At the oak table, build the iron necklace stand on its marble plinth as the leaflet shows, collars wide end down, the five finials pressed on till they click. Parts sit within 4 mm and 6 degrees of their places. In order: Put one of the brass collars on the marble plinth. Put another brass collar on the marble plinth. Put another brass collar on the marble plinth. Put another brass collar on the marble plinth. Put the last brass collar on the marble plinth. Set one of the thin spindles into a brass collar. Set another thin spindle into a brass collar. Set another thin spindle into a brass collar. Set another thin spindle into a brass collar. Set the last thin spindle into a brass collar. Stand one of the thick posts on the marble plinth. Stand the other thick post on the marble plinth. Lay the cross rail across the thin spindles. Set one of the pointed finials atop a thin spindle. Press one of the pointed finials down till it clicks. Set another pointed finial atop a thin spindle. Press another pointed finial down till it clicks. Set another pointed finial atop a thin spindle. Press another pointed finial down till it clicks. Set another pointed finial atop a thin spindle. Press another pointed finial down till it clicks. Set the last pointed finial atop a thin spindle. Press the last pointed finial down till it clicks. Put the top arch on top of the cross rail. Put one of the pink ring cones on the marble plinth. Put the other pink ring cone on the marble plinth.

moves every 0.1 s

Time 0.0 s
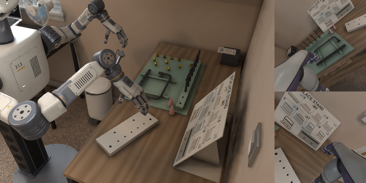C539 R497664433500600500592500461096t515488623i521606624m504606625r487607622l472604602e417637385 L468666567500600500408500539096t515512623i521394624m504394625r487393622l472396602e396671614

hold
B500503495
B500510482
B500520465
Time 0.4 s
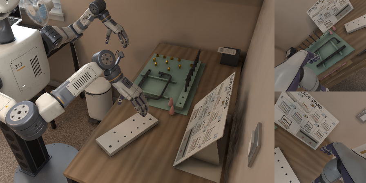C539 R495664430500600500591500458096t515488623i521606624m504606625r487607622l472604602e415637385 L471665566500600500409500542096t515512623i521394624m504394625r487393622l472396602e399671614

B499530449
B498536438
B497539432
B495539432
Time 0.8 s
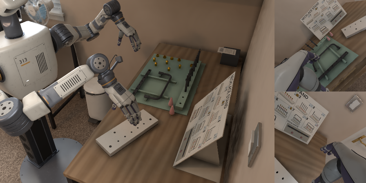C539 R488664420500600500582500443096t515488623i521606624m504606625r487607622l472604602e402637389 L489666557500600500418500557096t515512623i521394624m504394625r487393622l472396602e424671617

B493536437
B493529448
B494520463
B497510481
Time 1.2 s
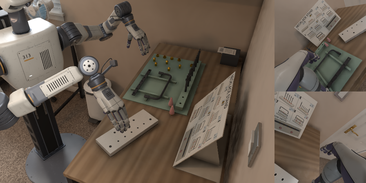C539 R480664414500600500573500432096t515488623i521606624m504606625r487607622l472604602e389637395 L499666550500600500427500568096t515512623i521394624m504394625r487393622l472396602e446671618

hold
hold
hold
hold
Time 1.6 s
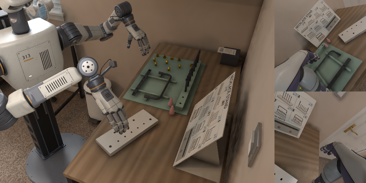C539 R479664413500600500573500432096t515488623i521606624m504606625r487607622l472604602e388637395 L499666549500600500427500568096t515512623i521394624m504394625r487393622l472396602e447671617

hold
hold
hold
hold
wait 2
